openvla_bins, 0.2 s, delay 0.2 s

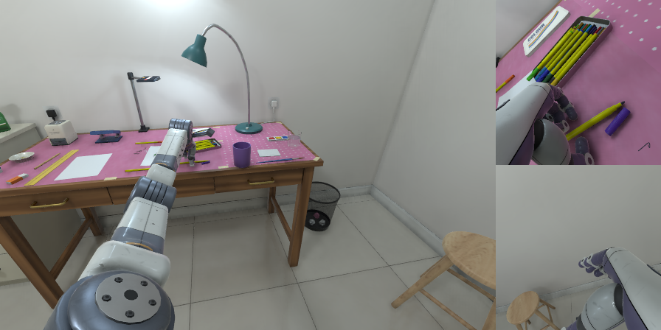R 546 122 -136, 22 14 96, 97 6 -23, 96, tips 15 -12 123, 21 106 124, 4 106 125, -13 107 122, -28 104 102. L -240 -6 938, 0 88 48, 19 47 -86, 14, tips 17 -26 106, 17 -68 108, 6 -44 74, -10 -40 66, -22 -39 60. Base. Head 49 29. Camera 442, 0 -88 -48

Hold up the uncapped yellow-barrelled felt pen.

128 128 128 128 128 128 255 128 128 128 128 128 128 128 128 128 128 128 128 128 128 128 128 128 128 128 128 128 21 128 127 128 128 130 128 128 128 128 128 128 128 128 128 128 128 128 128 128 128
